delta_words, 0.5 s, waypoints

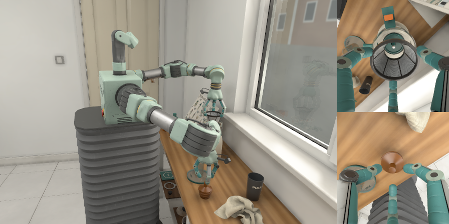R 188 633 917, 0 100 0, -87 0 -49, 48, tips 0 -32 147, 28 15 146, -27 16 146. L 276 446 1296, 0 100 0, 18 0 98, 90, tips 0 57 147, 44 -24 147, -45 -25 147. Base. Camera 740, 1 32 95, 100 -2 0

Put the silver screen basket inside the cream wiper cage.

R right 0 tipaway 0 open 1t500499500i500500500m500500500 L left 1 down 28 near 1 close 15t500488500i481508497m518509497 B500500500
